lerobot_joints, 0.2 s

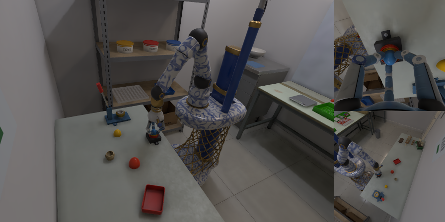R joints -30 28 -14 119 12 34 50, 439 120 839, 1 0 -100, 74 -68 1, 27, tips 0 -20 146, 19 11 146, -21 10 147. Torso joints 498. Base. Camera 808 829 1527, -43 -71 -56, -88 46 11
{"j1.pos": -29.8, "j2.pos": 28.2, "j3.pos": -14.3, "j4.pos": 119.1, "j5.pos": 11.7, "j6.pos": 33.7, "j7.pos": 50.0, "grip.pos": 19, "thumb_x.pos": 0.0, "thumb_y.pos": -19.7, "thumb_z.pos": 146.2, "index_x.pos": 19.1, "index_y.pos": 10.7, "index_z.pos": 146.0, "middle_x.pos": -20.6, "middle_y.pos": 10.4, "middle_z.pos": 146.6, "t1.pos": 498.1, "forward.pos": 0.0, "left.pos": 0.0, "turn_left.pos": 0.0}

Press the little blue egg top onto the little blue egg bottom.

{"j1.pos": -29.7, "j2.pos": 28.4, "j3.pos": -14.2, "j4.pos": 119.1, "j5.pos": 11.8, "j6.pos": 33.6, "j7.pos": 49.9, "grip.pos": 21, "thumb_x.pos": 0.0, "thumb_y.pos": -20.0, "thumb_z.pos": 146.1, "index_x.pos": 19.7, "index_y.pos": 11.1, "index_z.pos": 145.8, "middle_x.pos": -21.6, "middle_y.pos": 11.5, "middle_z.pos": 146.5, "t1.pos": 498.0, "forward.pos": -0.1, "left.pos": 0.0, "turn_left.pos": 0.0}
